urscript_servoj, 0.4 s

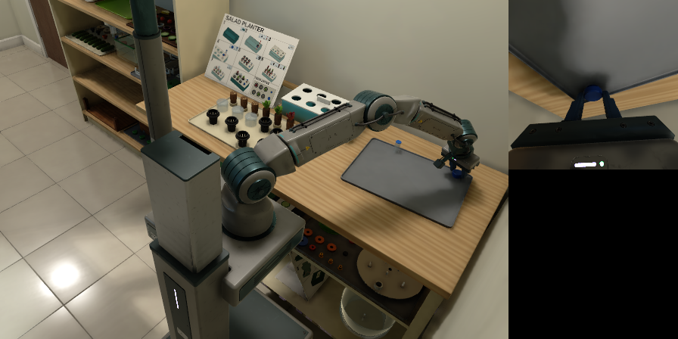R joints 21 69 -20 50 36 39 -30, 766 -371 30, 45 -14 -88, 30 95 0, 34. Torso joints 516. Base. Camera -504 -473 906, 59 47 -66, 65 -76 4
servoj([0.3740, 1.2055, -0.3457, 0.8653, 0.6314, 0.6747, -0.5318])
rq_move(175)
set_torso([0.516])
set_base([0.000, 0.000, 0.0000])

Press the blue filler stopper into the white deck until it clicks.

servoj([0.3253, 1.0996, -0.3447, 0.9856, 0.6174, 0.6642, -0.5339])
rq_move(198)
set_base([0.000, 0.000, -0.0002])
